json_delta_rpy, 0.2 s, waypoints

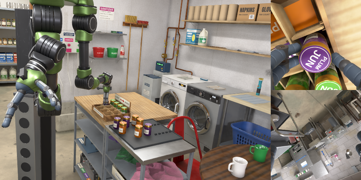R 287 -676 1304, 43 -70 -57, 88 19 43, 126, tips 0 -75 146, 12 74 147, -12 74 147. L 125 643 928, 1 -1 -100, -23 97 -1, 47, tips 0 32 145, 12 -32 146, -12 -32 146. Base. Camera 651 -1230 1549, -14 96 -25, 98 17 8

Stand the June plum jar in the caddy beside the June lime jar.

{"right": {"position": {"x": 0.1, "y": 0.1, "z": 0.2}}, "left": {"position": {"x": 0.0, "y": 0.0, "z": -0.2}, "grip": 0.41, "thumb": {"thumb_x": 0.0, "thumb_y": 2.4, "thumb_z": 0.0}, "index": {"index_x": 0.0, "index_y": -1.6, "index_z": 0.0}, "middle": {"middle_x": 0.0, "middle_y": -1.6, "middle_z": 0.0}}, "base": {"forward": 0.0, "left": -0.1, "turn_left": 0.0}}
